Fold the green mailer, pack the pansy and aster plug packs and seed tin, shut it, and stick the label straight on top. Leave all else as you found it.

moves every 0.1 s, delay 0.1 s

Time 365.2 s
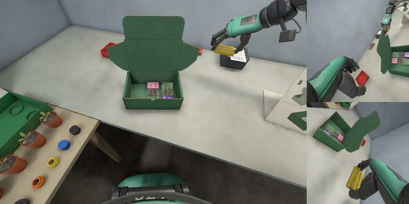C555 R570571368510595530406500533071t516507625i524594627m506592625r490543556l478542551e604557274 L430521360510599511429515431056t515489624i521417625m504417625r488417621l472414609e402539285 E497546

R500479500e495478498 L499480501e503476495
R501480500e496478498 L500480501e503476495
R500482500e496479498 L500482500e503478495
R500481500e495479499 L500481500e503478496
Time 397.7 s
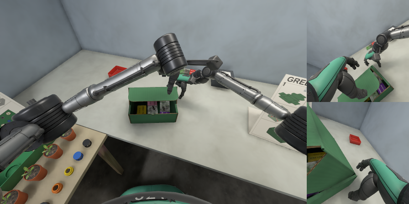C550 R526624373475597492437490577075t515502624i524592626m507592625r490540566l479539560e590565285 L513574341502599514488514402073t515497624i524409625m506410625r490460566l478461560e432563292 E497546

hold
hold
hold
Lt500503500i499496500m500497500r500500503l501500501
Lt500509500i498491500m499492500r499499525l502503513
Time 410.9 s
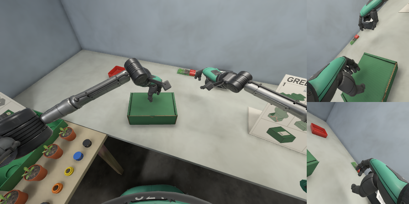C550 R563609377494591541478459589038t515523624i523582625m507570625r491540566l479539559e612561261 L497604352496600499444497417040t515480624i521426625m504424625r487423622l473421609e414566285 E497546

R544498508516521496500t500505499i500499500m500497499r499500500 L479498514499516501500t501487498i500508499m500505499r500501500
R545498508517522496500t501518495i499495499m499491497r500500497l500501498 L479498514499516501500t500501500i500499500m500501500
R545499508517522495500t500499500i500496500m500501500r500500499l501500500e480535487 L480498514500517500500
R545499508516522495500r500500501 L480498514500517500500
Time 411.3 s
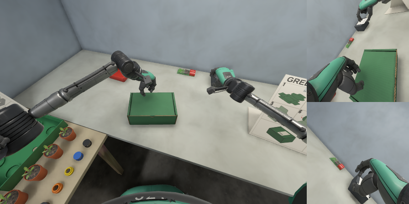C550 R582607381514580559501440580020t515534622i523574625m506564624r490540565l478539559e607574254 L488603358494600498426495432034t515476624i521428625m504426625r487424622l473422609e411563285 E497546

R546499509516522496500t500492502i501501500m500504501l500500501 L480498514500517501500
R543500508515521496500t500496501i500498500m500502501 L481498513499515501500e501489506
R528501505510514497500i500498500 L488499508499510501500
R511501502
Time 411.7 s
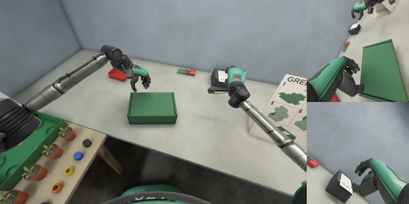C550 R600606384536565567517425564031t515525624i524571625m506570625r490540566l479539560e597584253 L481602363493600499413494451041t515482624i521425625m504425625r487424622l473422609e411559287 E497546

hold
hold
hold
hold
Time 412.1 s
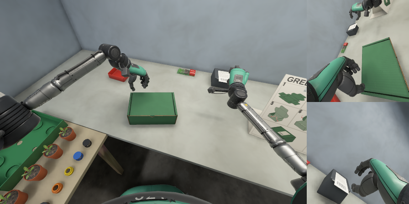C550 R601607385538563567518424562031t515524625i523570625m506570626r490540566l478539560e596585254 L480602363493600499412493452041t515482624i521425625m504425625r487424622l473422609e411559287 E497546

hold
R499500500
hold
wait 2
R503516502505500499500e491507502
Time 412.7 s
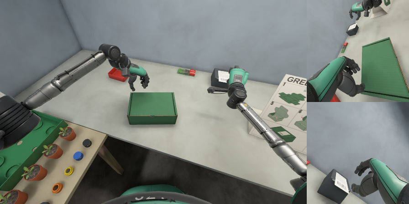C550 R601607385538564567518424562031t515524625i523570625m506570626r490540566l478539560e596585254 L480602363493600499412493452041t515482624i521425625m504425625r487424622l473422609e411559287 E497546

R506532504510500497500e482511506
R505544505511500497500e479510513
R505539507511500497500
R506526511507499498500
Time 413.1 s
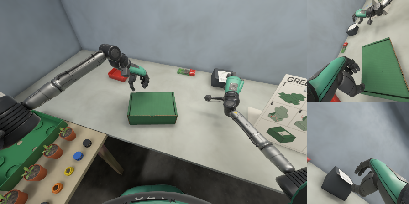C550 R603621387540552575515415551031t515524625i523570625m506570626r490540566l478539560e589588259 L480602363493600499413493452041t515482624i521425625m504425625r487424622l473422609e411559287 E497546

R507510517
R509502520
R508502519
R505501512
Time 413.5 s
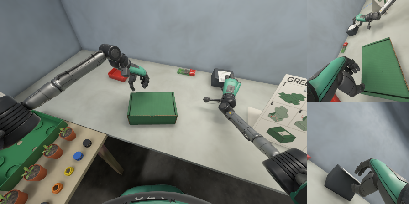C550 R606624394540549577513414548031t515524625i523570625m506570626r490540566l478539560e585585269 L480602363493600499413493452041t515482624i521425625m504425625r487424622l473422609e411559287 E497546

hold
hold
hold
hold
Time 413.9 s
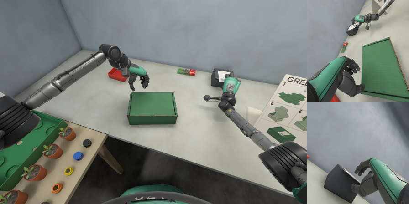C550 R606624396540550577513414549031t515524625i523570625m506570626r490540566l478539560e584584271 L480602363493600499413493452041t515482624i521425625m504425625r487424622l473422609e411559287 E497546

hold
hold
R501499499
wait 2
R500500500
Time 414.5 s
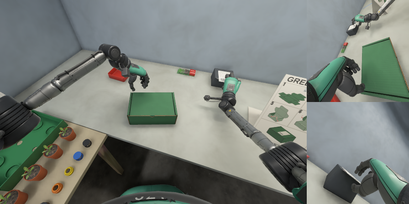C550 R607624395540550577513414549031t515524625i523570625m506570626r490540566l478539560e584584270 L480602363493600499412493452041t515482624i521425625m504425625r487424622l473422609e411559287 E497546

Rt500503500i500498500m500496500
Rt500506500i500496500m500494500
Ri500496500m500494500
Rt500505500i500496500m500494500
Rt500504500i500496500m500494500
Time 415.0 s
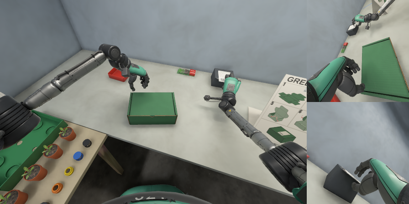C550 R607624395540550577513414549021t515529625i523566625m506564626r490540566l478539560e584584270 L480602363493600499412493452041t515482624i521425625m504425625r487424622l473422609e411559287 E497546

Rt500504500i500496500m500494500
Rt500505500i500495500m500494500
Rt500505500i500495500m500494499
Rt500505500i500495500m500494499
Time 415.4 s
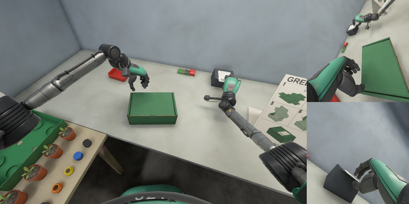C550 R607624395540550577513414549009t515534625i524560625m506557626r490540566l478539560e584584270 L480602363493600499413493452041t515482624i521425625m504425625r487424622l473422609e411559287 E497546

Rt500505500i500495500m500495500
Rt500505500i500495500
Rt500501500i500495500m500500499
Rt500504499i500499500m500497499
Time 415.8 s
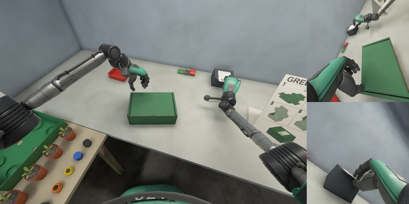C550 R607624395540550577513414549001t515537625i524555626m507553626r490540566l478539560e585584270 L480602363493600499413493452041t515482624i521425625m504425625r487424622l473422609e411559287 E497546

Rt501511496i499497498m499494497r500500498l501500499
Rt501519493i498494497m499491496r500500497l501500497
Rt502523491i498491496m499489494r500500497
Rt502520492m499488494r500500497l501500497
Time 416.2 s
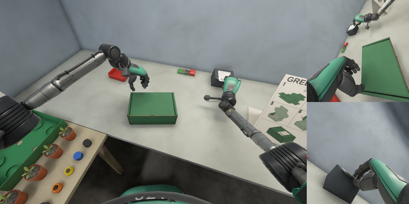C550 R607623396540549577513413548000t515540624i523554625m506553626r490540564l479539558e585584270 L480602363493600499413493452041t515482624i521425625m504425625r487424622l473422609e411559287 E497546

Rr500500497
Rr500500497l500500498
Rt502518493r500500497l500500498
Rl500500498
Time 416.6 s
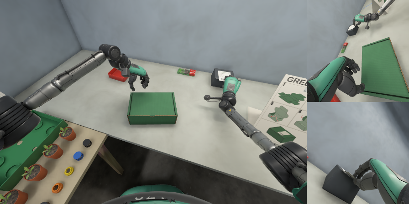C550 R607623396540549577513413548000t515541624i524553625m507553626r490540561l479539555e585584271 L480602363493600499413493452041t515482624i521425625m504425625r487424622l473422609e411559287 E497546

R500501500r500501497l500501498
R498494496
R496484492500500500500
R493473487502500499500m499487493r500501498l500501498
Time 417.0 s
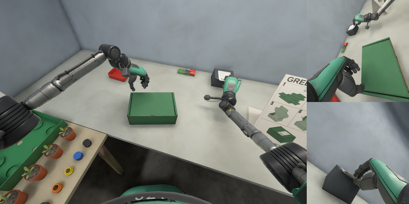C550 R606622394540550577513414549000t515542624i524553625m507552626r490541558l479540553e586585267 L480602363493600499412493452041t515482624i521425625m504425625r487424622l473422609e411559287 E497546

R492465484504500499500
R488461482505499499500
R483460481505497499500i498491496m496489494r499502499
R473463483505494499500
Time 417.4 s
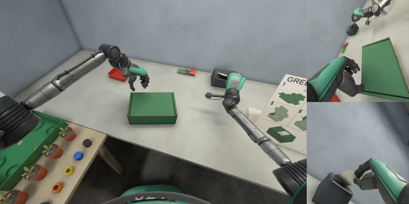C550 R603608388540545580512411544000t516542624i524553625m509551625r490542556l478541551e592587256 L480602363493600499412493452041t515482624i521425625m504425625r487424622l473422609e411559287 E497546

R462469486505491499500
R453475488505489499500
R449481490505488499500
R447485489504489499500t500516493m502492495l500501500
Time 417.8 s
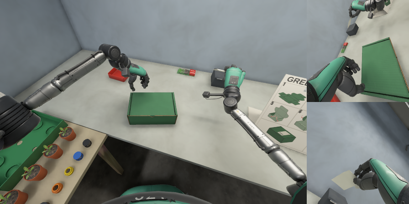C550 R586595383530539587506408539000t516543624i524553625m504549625r490543556l478541551e594588250 L480602363493600499413493452041t515482624i521425625m504425625r487424622l473422609e411559287 E497546

R447488486504490499500
R447491482503493500500t498513494i498492497m501493496
R448493478502495500500t497515493i497491496
R448495475t495510496i498493497m499496498
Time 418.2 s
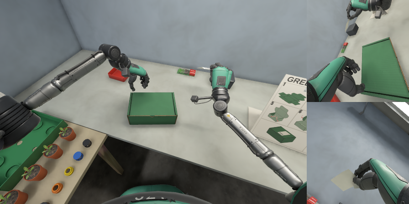C550 R564590377520535592501407535000t518542624i524553625m507549624r490543556l478542551e590591246 L480602363493600499412493452041t515482624i521425625m504425625r487424622l473422609e411559287 E497546

R449496474
R448497474500499500500t495512495m499495497
R448497474t495511496m499496498
R449499474501499500500
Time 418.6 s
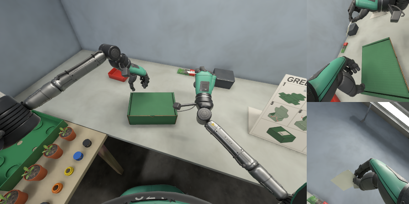C550 R543589366518535592500406535000t518542624i524553625m506549624r490543556l478542551e582596242 L480602363493600499412493452041t515482624i521425625m504425625r487424622l473422609e411559287 E497546

R449502475
R449506477t495510496i498494498
R448509478
R448512479
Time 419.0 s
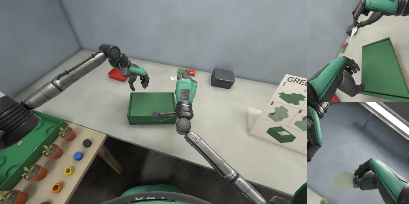C550 R522589356518534592500406534000t517542624i523553625m505550625r490543556l478542551e570601240 L480602363493600499413493452041t515482624i521425625m504425625r487424622l473422609e411559287 E497546

R448513479e472506502
R448513480e477503510
R451513481t496511495i499493497m500495497e477502510
R469508488t496513495i499492497m500494497e483501505
